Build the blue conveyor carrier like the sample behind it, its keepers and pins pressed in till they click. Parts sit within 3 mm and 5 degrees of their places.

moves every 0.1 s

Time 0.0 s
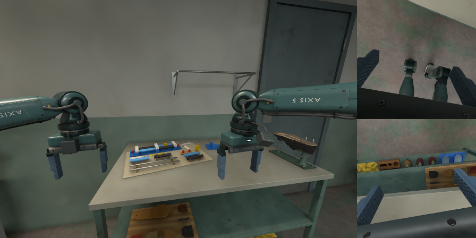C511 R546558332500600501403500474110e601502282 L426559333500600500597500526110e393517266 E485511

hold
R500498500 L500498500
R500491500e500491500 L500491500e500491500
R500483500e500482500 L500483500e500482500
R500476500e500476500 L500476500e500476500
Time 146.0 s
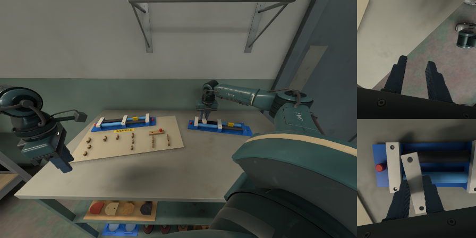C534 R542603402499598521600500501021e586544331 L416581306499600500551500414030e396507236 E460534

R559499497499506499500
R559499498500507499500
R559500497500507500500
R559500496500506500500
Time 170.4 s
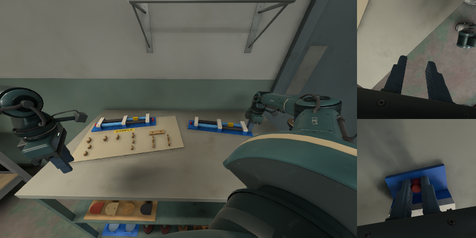C534 R608618393499600501481500402015e597544322 L416581307499600500551500414030e397507237 E460534

R501496500
R501494500
R500493499
hold
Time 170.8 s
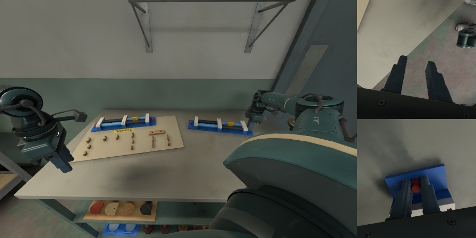C534 R608617393499600500481500402015e597544321 L416581306499600500551500414030e396507236 E460534

hold
hold
R501499500
R501501500
R500502500
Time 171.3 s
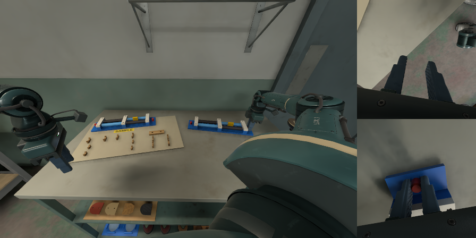C534 R608618393499600500481500402015e597544321 L416581306499600500551500414030e396507236 E460534

R500501500499500500511
R500500499
hold
hold
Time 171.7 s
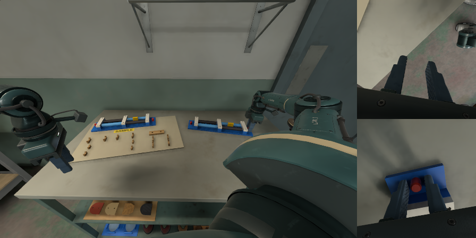C534 R608618393499600499481499402026e597544321 L416581306499600500551500414030e396507236 E460534

R500499500
R500493500
R499486500500500500540
R496474497500500500540
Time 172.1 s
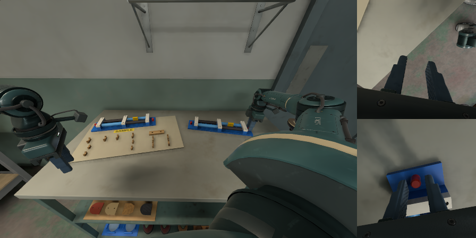C534 R608614393499600499481499402032e597543321 L416581306499600500551500414030e396507236 E460534

R490464494501500500540
R480462486500500500540e518494479
R471466478500500500535e519495475
R463471473e518497474
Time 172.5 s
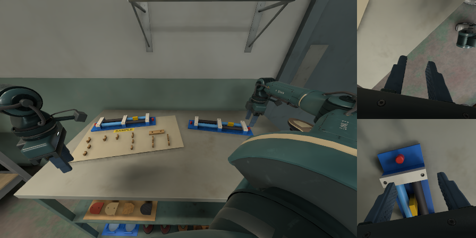C534 R599599386499600500481500402068e604540312 L416581306499600500551500414030e396507236 E460534

R459474470
R458478470
R463481472499500500500
R472486479
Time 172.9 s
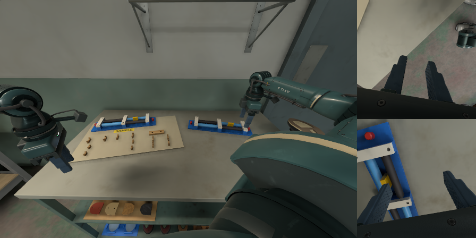C534 R583590375500600500481500402080e609539304 L416581306499600500551500414030e396507236 E460534

R482491487
R492496494
hold
R499501500
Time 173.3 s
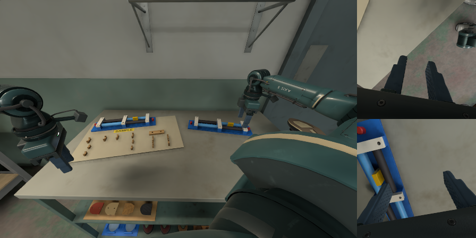C534 R580588372499600500481500402080e609538303 L416581306499600500551500414030e396507236 E460534

hold
hold
hold
hold
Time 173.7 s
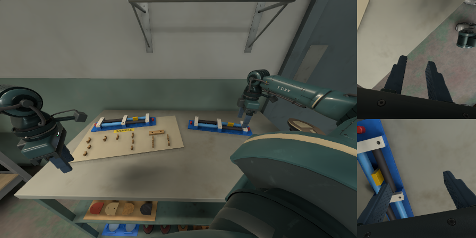C534 R580588372499600500481499402080e609538303 L416581306499600500551500414030e396507236 E460534

hold
hold
hold
hold
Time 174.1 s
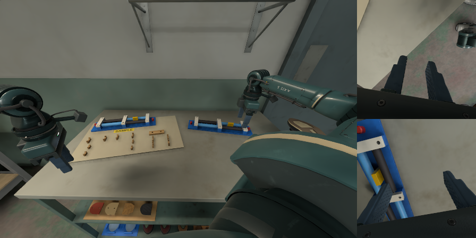C534 R580588372499600500481499402080e609538303 L416581306499600500551500414030e396507236 E460534

done
